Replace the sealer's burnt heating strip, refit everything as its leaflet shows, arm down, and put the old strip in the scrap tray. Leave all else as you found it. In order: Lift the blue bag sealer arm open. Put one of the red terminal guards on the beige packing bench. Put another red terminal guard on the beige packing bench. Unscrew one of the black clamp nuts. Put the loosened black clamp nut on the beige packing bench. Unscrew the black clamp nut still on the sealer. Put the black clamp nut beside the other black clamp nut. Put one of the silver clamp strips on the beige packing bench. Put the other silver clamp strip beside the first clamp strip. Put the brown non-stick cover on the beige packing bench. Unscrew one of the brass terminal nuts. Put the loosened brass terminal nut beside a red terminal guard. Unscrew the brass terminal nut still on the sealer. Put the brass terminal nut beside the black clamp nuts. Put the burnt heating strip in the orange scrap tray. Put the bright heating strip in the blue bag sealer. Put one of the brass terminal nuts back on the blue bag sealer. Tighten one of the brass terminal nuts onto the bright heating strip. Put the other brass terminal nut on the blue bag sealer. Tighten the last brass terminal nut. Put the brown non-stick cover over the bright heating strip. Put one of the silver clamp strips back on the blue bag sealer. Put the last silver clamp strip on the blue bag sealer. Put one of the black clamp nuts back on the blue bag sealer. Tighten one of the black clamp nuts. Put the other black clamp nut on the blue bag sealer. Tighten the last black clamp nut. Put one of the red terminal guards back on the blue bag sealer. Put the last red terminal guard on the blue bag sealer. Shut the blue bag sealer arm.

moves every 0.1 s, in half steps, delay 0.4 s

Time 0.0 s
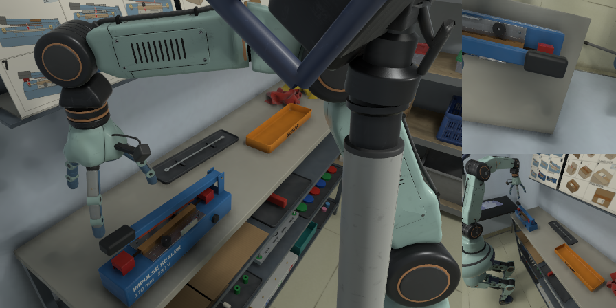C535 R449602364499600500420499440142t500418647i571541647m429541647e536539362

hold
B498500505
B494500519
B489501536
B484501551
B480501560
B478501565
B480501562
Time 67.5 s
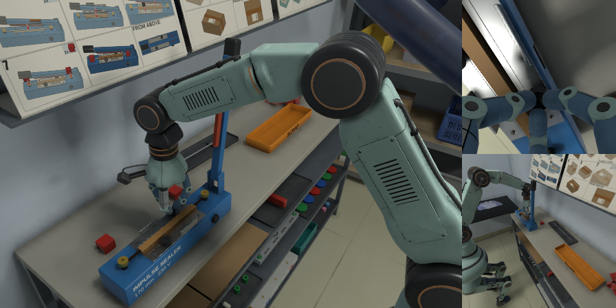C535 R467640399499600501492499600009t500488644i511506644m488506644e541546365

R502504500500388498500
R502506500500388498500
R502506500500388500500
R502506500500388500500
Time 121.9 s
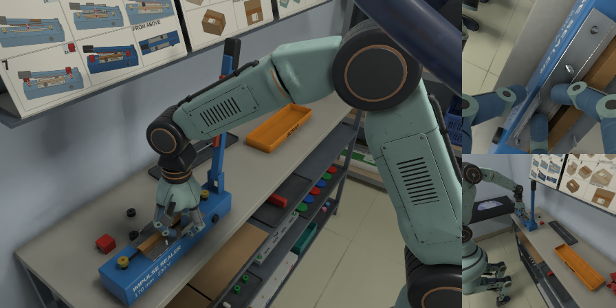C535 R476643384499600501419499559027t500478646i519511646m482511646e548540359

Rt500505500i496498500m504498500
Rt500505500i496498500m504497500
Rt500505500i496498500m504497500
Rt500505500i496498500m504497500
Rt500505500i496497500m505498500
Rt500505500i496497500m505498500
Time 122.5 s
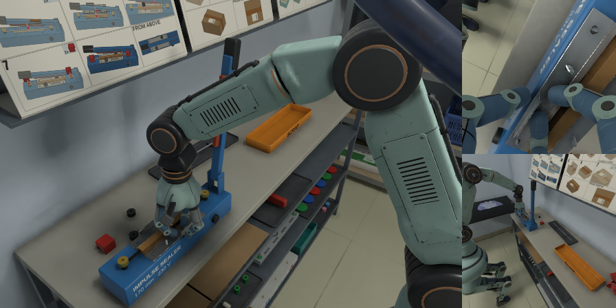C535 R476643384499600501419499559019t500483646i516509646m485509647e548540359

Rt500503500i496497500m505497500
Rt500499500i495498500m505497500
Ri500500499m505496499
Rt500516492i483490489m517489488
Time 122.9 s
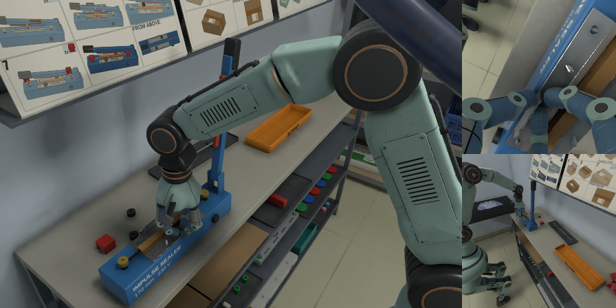C535 R476643384499600501419499559009t500488647i512507647m489506647e548540359

Rt500530480i470482472m530482471
Rt500537470i461477456m538477453
Rt500535471i463478457m537477455
R500492500t500534472i463478458m536477456
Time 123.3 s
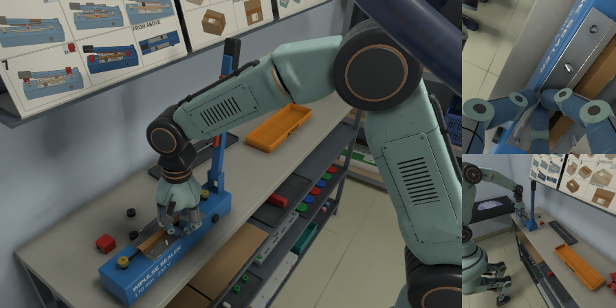C535 R476643384499600501419499559004t500488647i508505647m493505648e548540359

R500482500t500534473
R500476500
R500476500
R500484500
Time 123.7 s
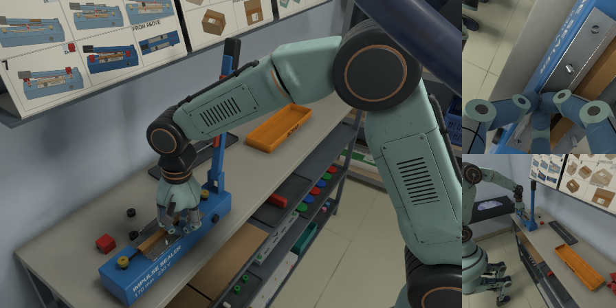C535 R476644384499600501419499559000t500492645i506504645m496504645e548540359

hold
hold
hold
R519498514497498508500
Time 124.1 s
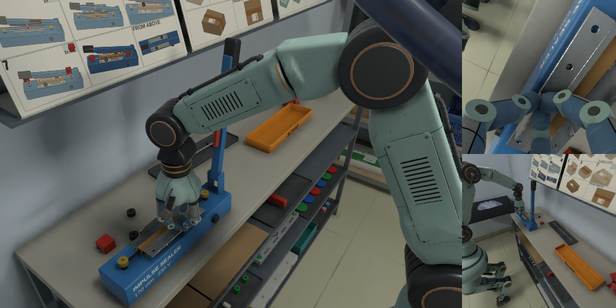C535 R476639384499600501419499559000t500492645i506505645m496505645e550539358

R541496533495496513500
R563494549497500512500
R576496558503504508500
R582500561510510501500
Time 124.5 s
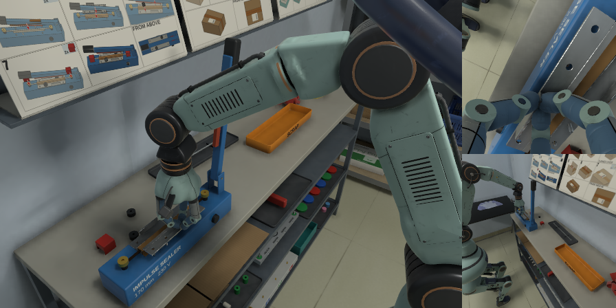C535 R476639384498600500419499559000t500492645i506505645m496505645e550539358

R584502563515512496500
R582502565517512492500
R582502565517512492500
R577506567517508494500
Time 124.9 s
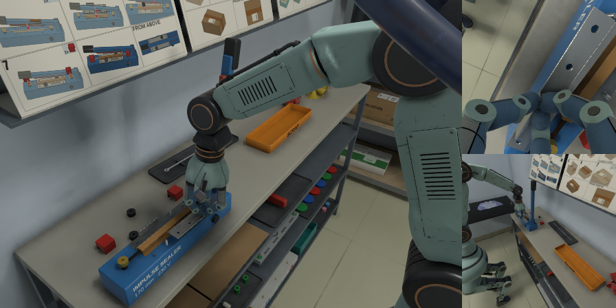C535 R490638395490600500420492559000t500492645i506505645m496505645e560534358

R575512572515498496500
R566518581512484499500
R553524586508474503500
R535532590502466504500
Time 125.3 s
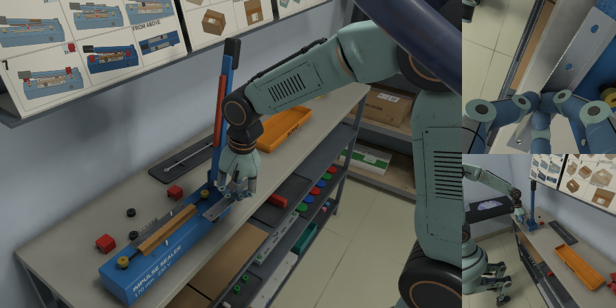C535 R508639410495599512425488565000t500492645i506505645m496505645e568532355

R516536596496466504500
R495534602490484499500
R483532601487504495500
R474530598483518490500
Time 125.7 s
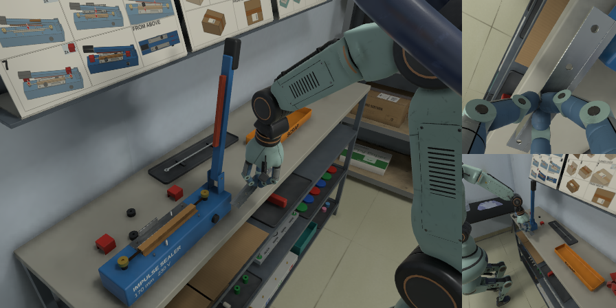C535 R521643427492598517417484553000t500492645i506505645m496505645e569532358

R470528591483524488500
R474526574487518489500
R480524552491510493500
R489524525494504497500
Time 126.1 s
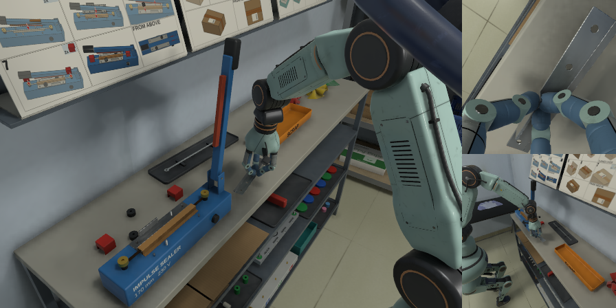C535 R520651449492599507413490548000t500492645i506505645m496505645e560541376

R497524508
R500514500
hold
R500500500
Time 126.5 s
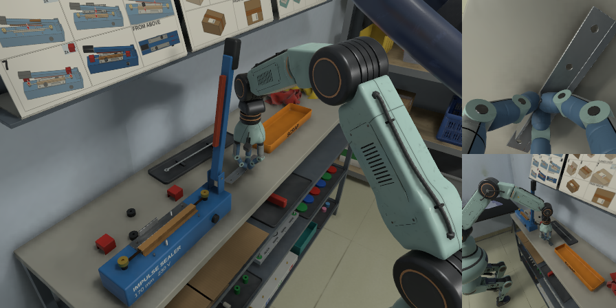C535 R515656463500600497419502559000t500492645i506505645m496505645e552556394

hold
Rt500527481i470481471m530481469
Rt500510495i488493493m512492492
Rt500499500i501500500m499500500
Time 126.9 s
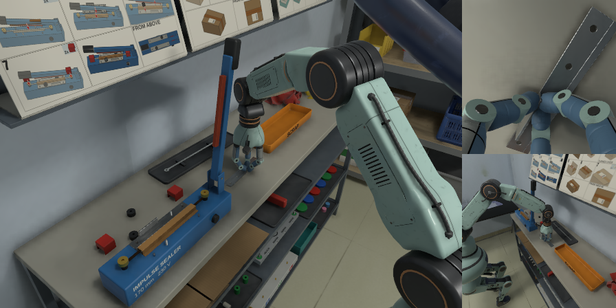C535 R515659463500600497419502559000t500492645i506505645m496505645e551559396

Rt500497500i502501500m498501500
Rt500496499i504502499m496502499
Rt500488499i510505500m488505500
Rt500486500i510505501
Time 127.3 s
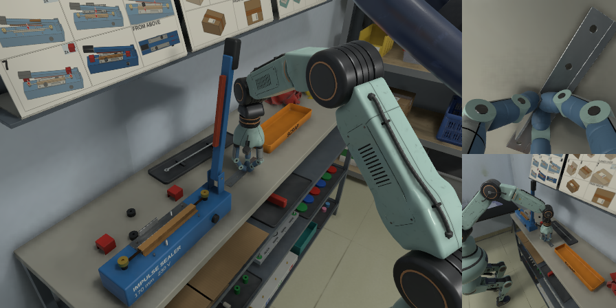C535 R515659463500600497419501559000t500491646i506505645m495505646e551558396

Rt500491501m490504501
Rt500498501
Ri502501501m496501501
hold
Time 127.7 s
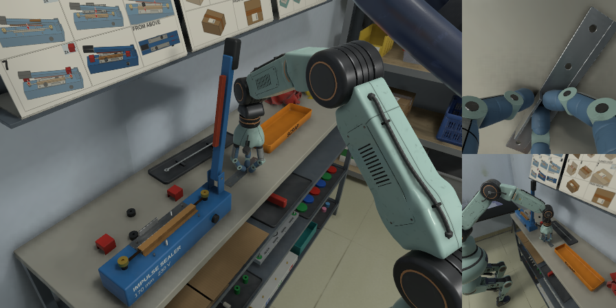C535 R515659463500600497419501559014t500483646i512508645m489508646e551558396

Rm497501501
R500502500m497501501
Rm497501501
hold
R500498498m496501501
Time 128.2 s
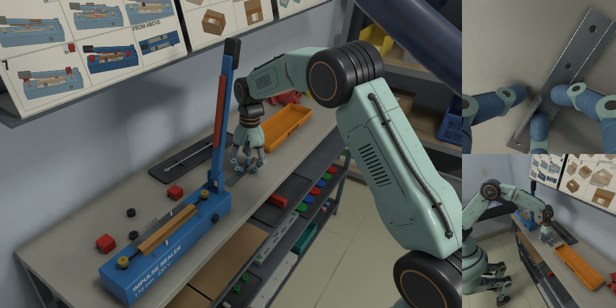C535 R515659463500600497419501559027t500478647i518511647m482511646e551558396

R499484494502500502500
R498466484506500505500m498501501
R497454455513498513500m501500500
R494452427518496522500m502500500
R494452409517490526500
R494452405515486528500
R492452405509482525500
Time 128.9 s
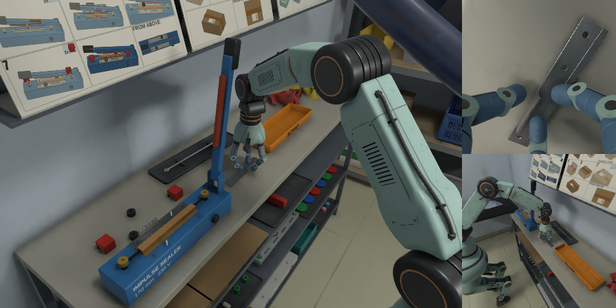C535 R514654461497600501419497558029t500478647i518511647m478512647e552555393

R490454404506480521500
R486460404501484510500
R480464401496492500500
R468474402488504481500
